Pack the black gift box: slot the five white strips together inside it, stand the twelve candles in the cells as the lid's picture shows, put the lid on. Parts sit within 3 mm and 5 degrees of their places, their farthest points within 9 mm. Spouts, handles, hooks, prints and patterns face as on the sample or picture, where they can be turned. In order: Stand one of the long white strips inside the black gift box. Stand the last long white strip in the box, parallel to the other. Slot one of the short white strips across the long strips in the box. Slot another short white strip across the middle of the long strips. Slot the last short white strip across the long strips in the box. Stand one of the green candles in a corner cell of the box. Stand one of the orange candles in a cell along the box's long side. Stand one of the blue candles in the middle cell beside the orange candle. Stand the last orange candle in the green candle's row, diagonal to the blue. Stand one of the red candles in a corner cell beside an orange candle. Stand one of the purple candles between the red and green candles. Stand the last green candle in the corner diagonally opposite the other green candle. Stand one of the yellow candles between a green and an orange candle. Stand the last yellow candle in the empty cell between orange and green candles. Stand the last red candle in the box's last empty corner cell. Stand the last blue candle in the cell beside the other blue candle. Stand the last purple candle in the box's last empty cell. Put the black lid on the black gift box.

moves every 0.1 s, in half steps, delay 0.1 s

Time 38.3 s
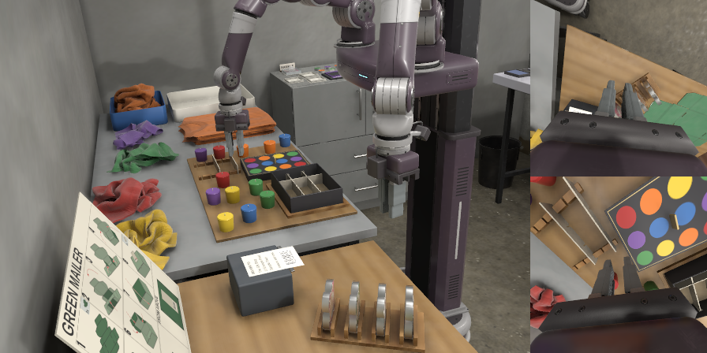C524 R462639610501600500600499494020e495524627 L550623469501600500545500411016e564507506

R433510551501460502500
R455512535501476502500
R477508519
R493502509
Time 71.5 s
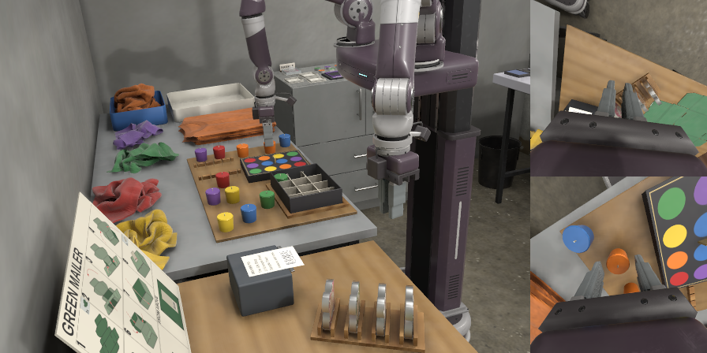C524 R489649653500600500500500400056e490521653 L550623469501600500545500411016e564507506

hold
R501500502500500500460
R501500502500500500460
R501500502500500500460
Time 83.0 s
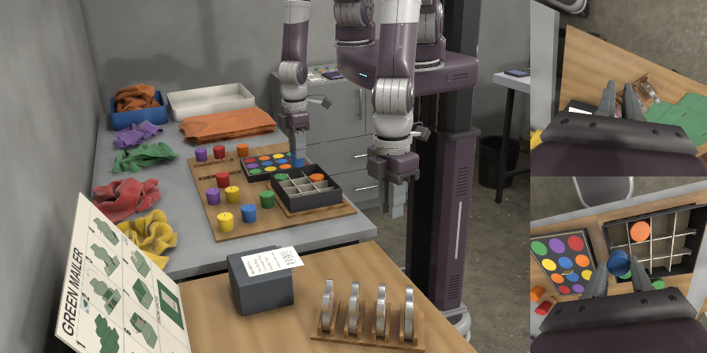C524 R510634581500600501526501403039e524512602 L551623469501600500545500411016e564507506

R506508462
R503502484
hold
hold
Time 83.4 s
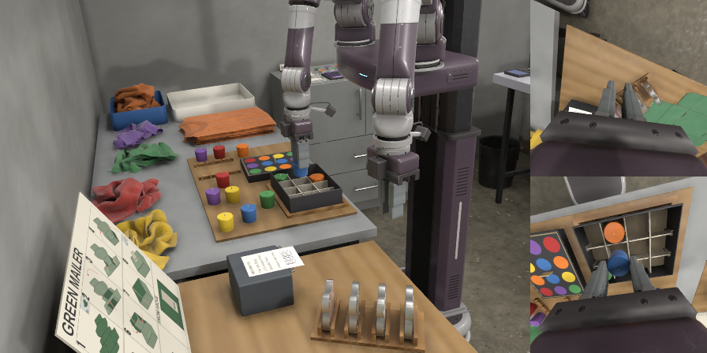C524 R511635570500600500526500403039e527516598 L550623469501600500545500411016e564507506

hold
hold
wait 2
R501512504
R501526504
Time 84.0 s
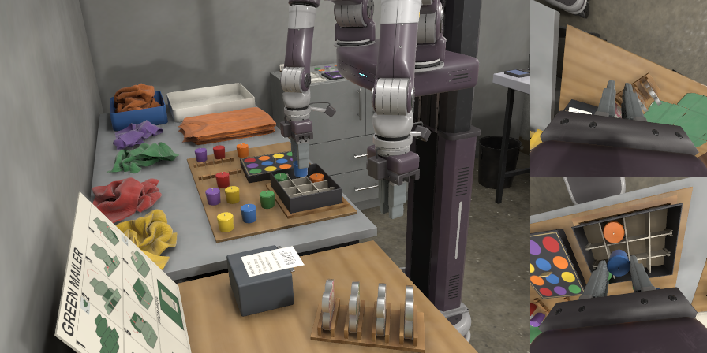C524 R510636570500600500526500403039e527516598 L551623469501600500545500411016e564507506

R501534504
R501534502
R501534502
R501530502
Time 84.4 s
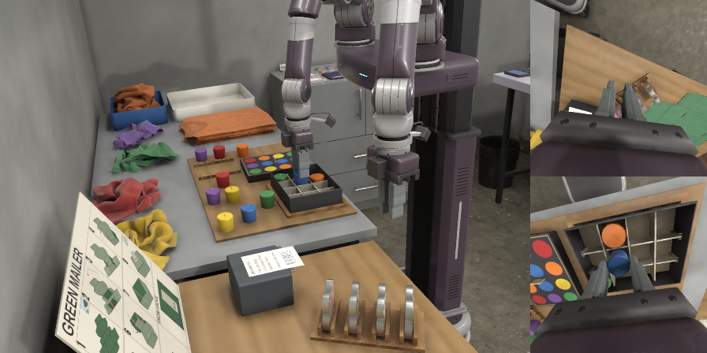C524 R510644571500600500526500403039e526522596 L550623469501600500545500411016e564507506

R501522502
R501514504
R501506504
hold
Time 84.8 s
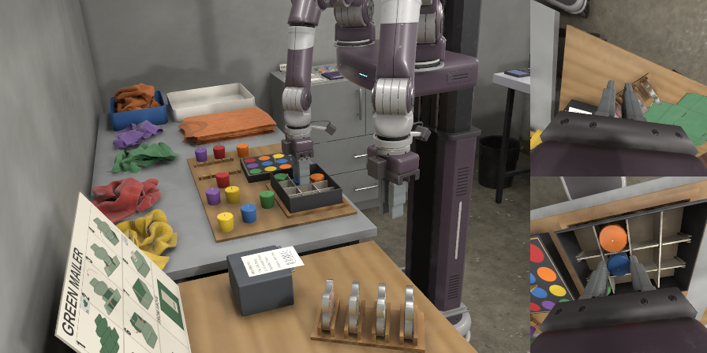C524 R510648571500600500526500403039e525527595 L551623469501600500545500411016e564507506

hold
R501500502500500500510
R501500502500500500507
hold
hold
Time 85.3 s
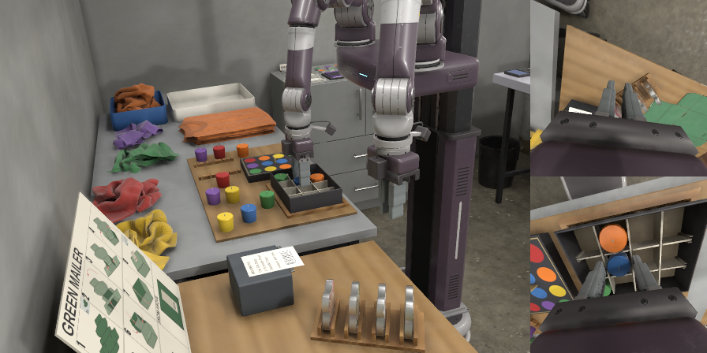C524 R510648571500600500526500403047e525527595 L551623469501600500545500411016e564507506

hold
hold
R501478502
R498458507
R487458530
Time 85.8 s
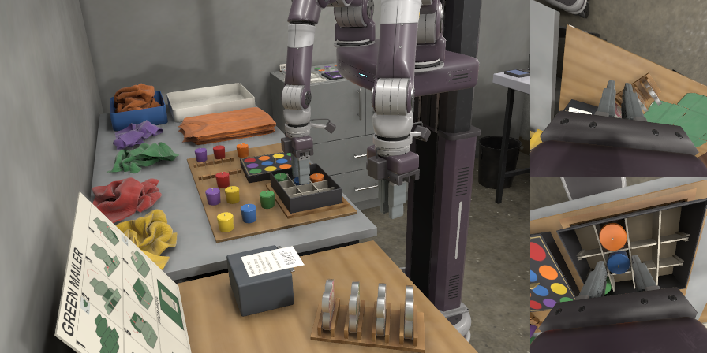C524 R510645571500600500526500403046e525526596 L550623469501600500545500411016e564507506

R471468557
R459480576
R452492585
R449498590
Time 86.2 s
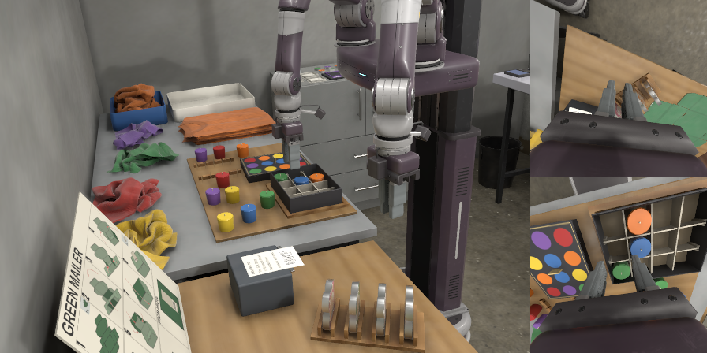C524 R503640583500600499526499403046e520518602 L551623469501600500545500411016e564507506

R452498591
R452498591
R452500591
R449500590
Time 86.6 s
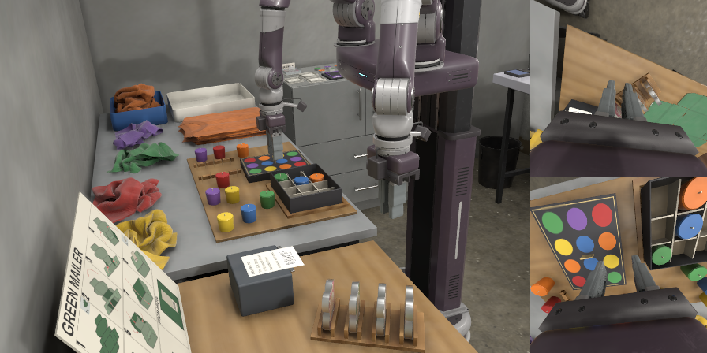C524 R493640603500600499526499403046e509515614 L551623469501600500545500411016e564507506

R449498590
R450498592
R451500594
R450500592
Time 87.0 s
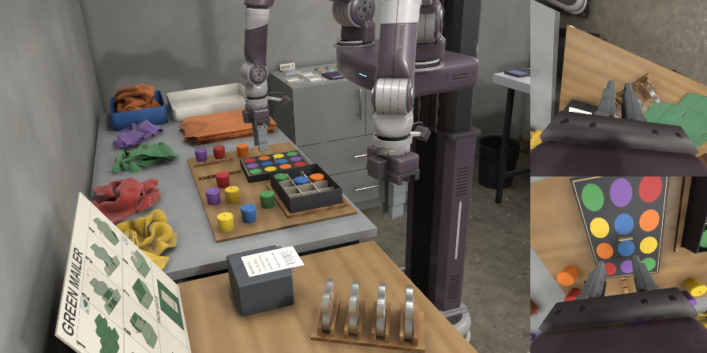C524 R482639622500600499526500403046e500515628 L550623469501600500545500411016e564507506

R450500592
R449502590
R452506587
R462510571
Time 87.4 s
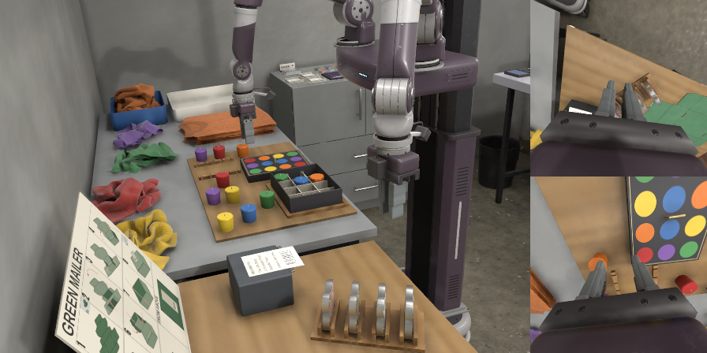C524 R471640641500600500526500403046e493516644 L551623469501600500545500411016e564507506

R474512552
R485508529
hold
hold
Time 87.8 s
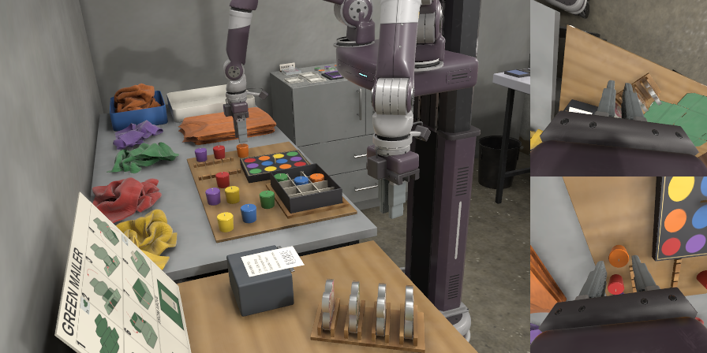C524 R466642650500600500526500403046e490519653 L550623470501600500545500411016e564507506

hold
hold
hold
hold
R503516501498500501510
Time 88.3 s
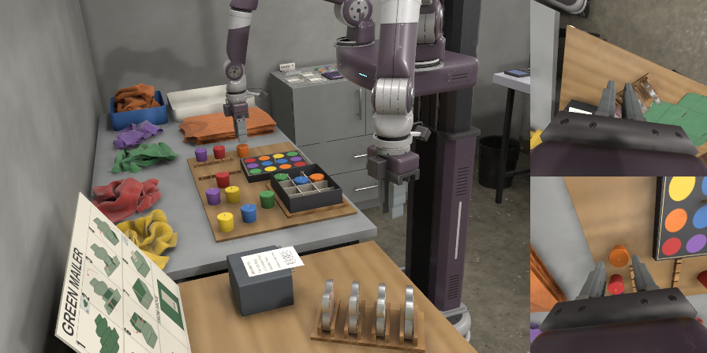C524 R466642650500600500526500403046e490519653 L550623469501600500545500411016e564507506

R503532501
R501534502
R501524502
R503512501
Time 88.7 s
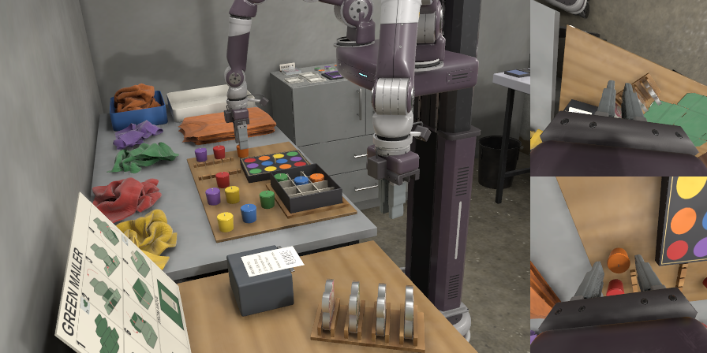C524 R466648650500600500526500403056e489524653 L550623469501600500545500411016e564507506

hold
hold
hold
R501500502500500500460
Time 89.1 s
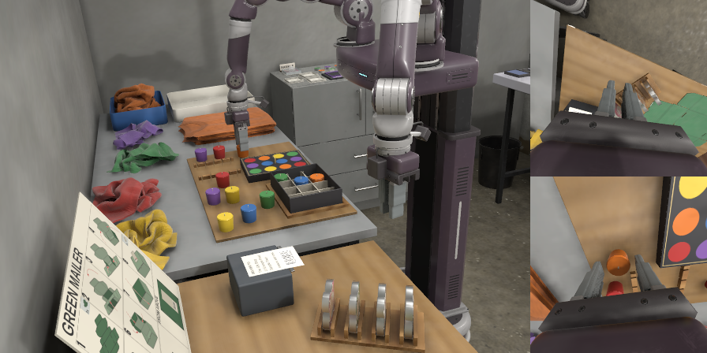C524 R466649650499600500526500403056e488526652 L551623469501600500545500411016e564507506

R501500502499500498460
R501498504500500500460
R501498504500500500490
R501496502500500500490
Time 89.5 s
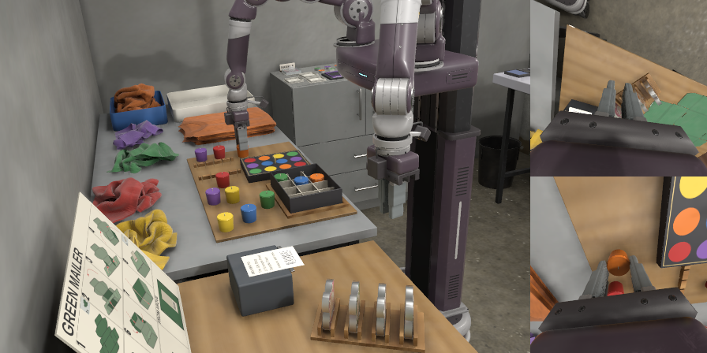C524 R466649650500600500526500403039e488526652 L550623469501600500545500411016e564507506

R501478502500500500490
R502458499
R507438491
R513430476
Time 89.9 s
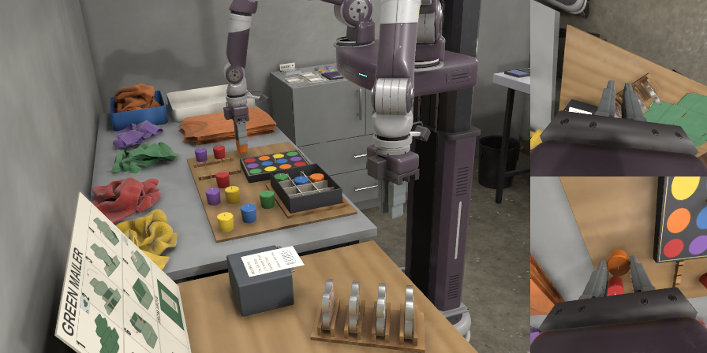C524 R466643649500600500526500403039e489522652 L550623469501600500545500411016e564507506

R524444447
R533468420
R537484406
R539494401
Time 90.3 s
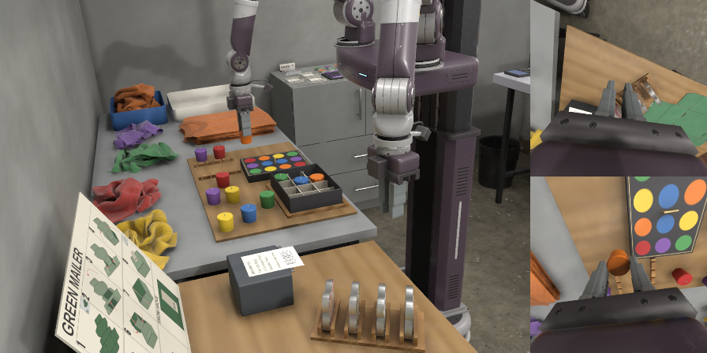C524 R471633636500600500526500403039e495511645 L551623470501600500545500411016e564507506

R542500402
R542500402
R540500403
R540500403
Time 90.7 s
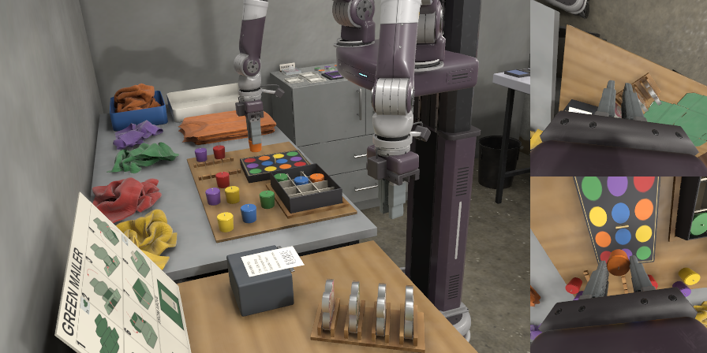C524 R480633615500600500526500403039e502511629 L550623469501600500545500411016e564507506

R542498402
R541498400
R540500403
R539500401
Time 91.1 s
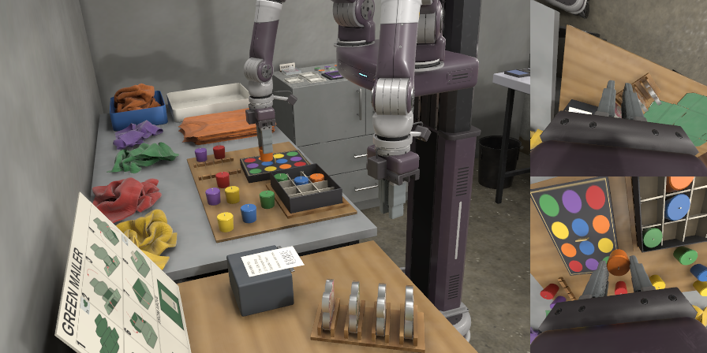C524 R488633593500600500526500403039e510512615 L551623469501600500545500411016e564507506

R542498402
R541498400
R540502403
R539506407
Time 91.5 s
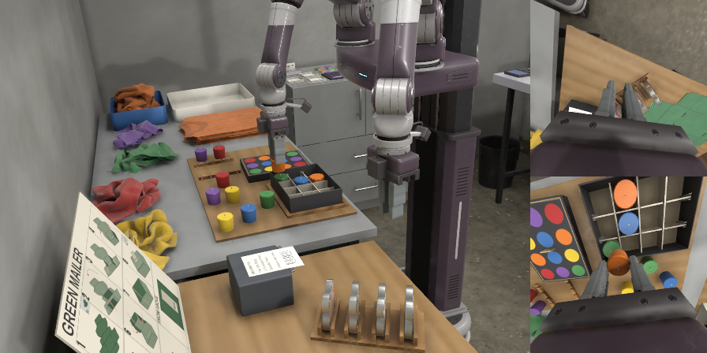C524 R496633572500600500526500403039e518517604 L551623469501600500545500411016e564507506

R533508425
R524510447
R513506472
hold
